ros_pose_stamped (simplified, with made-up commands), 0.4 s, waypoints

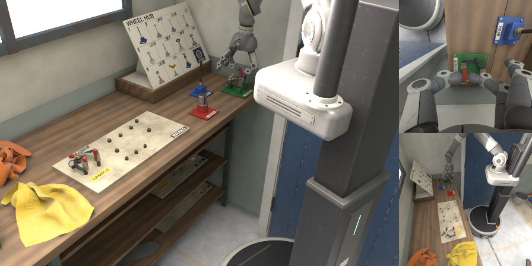R 600 -223 119, 5 1 -100, 95 29 5, 9, tips 0 -18 157, 30 94 177, 0 14 160, -30 94 176. Base. Camera -490 849 768, 66 -52 -54, -61 -80 2
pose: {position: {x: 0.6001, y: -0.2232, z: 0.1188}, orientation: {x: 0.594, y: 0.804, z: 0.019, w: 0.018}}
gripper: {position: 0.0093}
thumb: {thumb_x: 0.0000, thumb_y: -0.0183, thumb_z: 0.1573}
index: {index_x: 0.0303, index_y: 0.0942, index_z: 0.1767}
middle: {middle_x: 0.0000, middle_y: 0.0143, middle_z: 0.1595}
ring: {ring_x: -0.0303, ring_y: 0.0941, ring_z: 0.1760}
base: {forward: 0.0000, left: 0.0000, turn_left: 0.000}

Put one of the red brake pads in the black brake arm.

pose: {position: {x: 0.6019, y: -0.2303, z: 0.1088}, orientation: {x: 0.594, y: 0.804, z: 0.019, w: 0.020}}
gripper: {position: 0.0000}
thumb: {thumb_x: 0.0000, thumb_y: -0.0122, thumb_z: 0.1548}
index: {index_x: 0.0303, index_y: 0.0947, index_z: 0.1763}
middle: {middle_x: 0.0000, middle_y: 0.0041, middle_z: 0.1548}
ring: {ring_x: -0.0303, ring_y: 0.0951, ring_z: 0.1758}
